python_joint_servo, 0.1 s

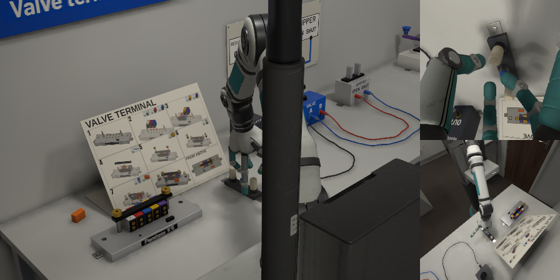R joints 31 33 101 -18 41 -34, 526 -341 95, -1 -24 -97, 96 27 -7, 29, tips 0 -23 147, 113 -37 129, 13 18 147, -13 18 147, -113 -36 129. Torso joints 726. Base. Camera -527 703 935, 68 -57 -45, -66 -75 -3
arm.servo_j([0.542, 0.569, 1.758, -0.317, 0.719, -0.597])
arm.gripper.move(0.029)
arm.move_thumb(0.000, -0.023, 0.147)
arm.move_index(0.113, -0.037, 0.129)
arm.move_middle(0.013, 0.018, 0.147)
arm.move_ring(-0.013, 0.018, 0.147)
arm.move_little(-0.113, -0.036, 0.129)
torso.move(0.726)
base.move(0.000, 0.000, 0.000)

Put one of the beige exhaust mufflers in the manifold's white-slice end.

arm.servo_j([0.543, 0.572, 1.760, -0.325, 0.714, -0.588])
arm.move_middle(0.013, 0.019, 0.147)
arm.move_little(-0.112, -0.037, 0.130)
